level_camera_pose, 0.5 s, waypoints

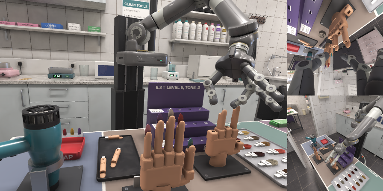R 254 112 477, -36 79 -50, 76 -6 -64, 35, tips 0 -30 176, 30 124 157, 0 28 178, -30 125 157. Camera 342, 1 22 97, 100 -5 0
R563528369464579450576494436035t500500500i500500500m500500500r500500500

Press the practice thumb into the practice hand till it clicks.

R563528368494600493538495408035i500500501
